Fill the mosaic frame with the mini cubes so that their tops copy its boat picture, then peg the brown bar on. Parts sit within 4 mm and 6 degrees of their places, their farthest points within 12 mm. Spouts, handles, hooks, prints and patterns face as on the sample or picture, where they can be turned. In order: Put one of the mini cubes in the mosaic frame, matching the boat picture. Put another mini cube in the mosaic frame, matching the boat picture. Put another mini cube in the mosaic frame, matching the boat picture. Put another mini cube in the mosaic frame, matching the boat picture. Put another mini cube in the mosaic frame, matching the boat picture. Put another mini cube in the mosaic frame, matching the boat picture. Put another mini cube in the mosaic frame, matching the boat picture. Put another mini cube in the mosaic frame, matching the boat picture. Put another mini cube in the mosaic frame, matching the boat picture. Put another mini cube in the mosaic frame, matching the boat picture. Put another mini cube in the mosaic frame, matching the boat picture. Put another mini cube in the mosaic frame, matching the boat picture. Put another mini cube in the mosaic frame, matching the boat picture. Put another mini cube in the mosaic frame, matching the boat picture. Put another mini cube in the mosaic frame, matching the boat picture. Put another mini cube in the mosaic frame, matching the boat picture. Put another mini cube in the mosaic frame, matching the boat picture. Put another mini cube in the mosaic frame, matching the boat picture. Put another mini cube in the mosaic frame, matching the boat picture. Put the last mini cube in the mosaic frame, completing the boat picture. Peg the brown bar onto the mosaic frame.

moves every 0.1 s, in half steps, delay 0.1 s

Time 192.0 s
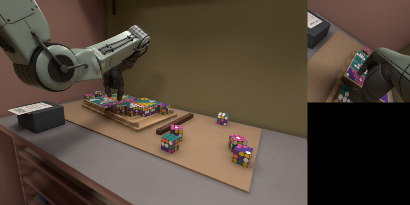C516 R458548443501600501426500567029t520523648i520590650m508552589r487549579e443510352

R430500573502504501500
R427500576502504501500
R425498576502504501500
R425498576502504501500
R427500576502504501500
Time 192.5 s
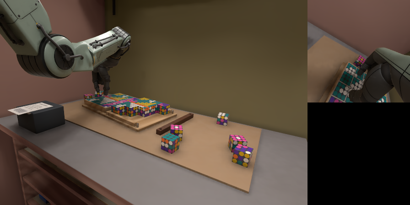C516 R439548463501600500428500570029t520523648i520590650m508552590r487549579e438506364

R427502576502506501500
R430504573502506501500
R438516564502504501500
R452528550502504501500
R468528532502504501500
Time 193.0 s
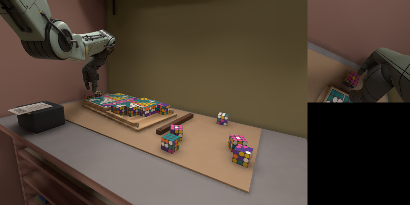C516 R420551482500600499431501573029t520523648i520590650m508552590r487549579e431496378

R482520519
R493510508
hold
hold
R502508501
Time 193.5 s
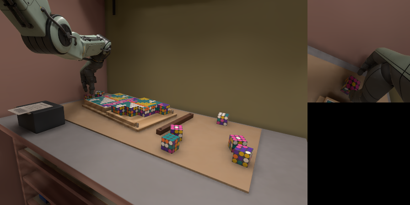C516 R417554486500600500432500574029t520523648i520590650m508552590r487549579e429493382

R502516501
R500522500
R500526500t500501500i500498500
R500524500500502500500t500505500i500495500
R500516500i500495500
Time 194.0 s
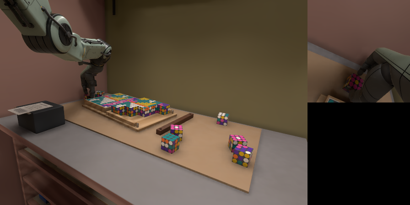C516 R417560486500600500432500574028t520524648i520589650m508552590r487549579e429492383

R500508500i500495500
R500502500t499503500i500496500
Rt500499500i500499500
Rt500504499i500495499m500500499
Rt501509499i501490498m500500496r500500497
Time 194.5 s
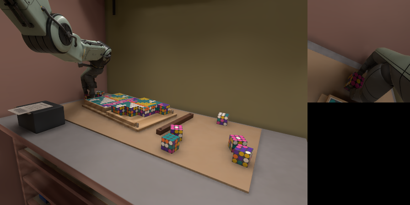C516 R417561486500600500433500574022t519527649i520584650m508552590r487549579e429492383

Rt501512498i502487497
Rm500500496r500500496
R500494500t501513497i502487497m500500496r500500497
R500486500m500500496r500500497
R500472500m500500496r500500497
